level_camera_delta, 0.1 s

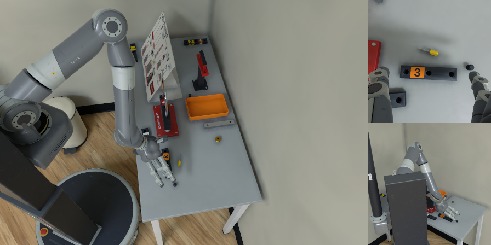R -58 1168 571, 49 86 9, 18 0 -98, 152, tips 0 -93 176, 30 125 157, 0 90 178, -30 125 157. Base. Camera 1981, 2 84 55, 100 -3 0

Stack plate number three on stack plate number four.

R500513500t500500500i500500500m500500500r500500500 B500500500
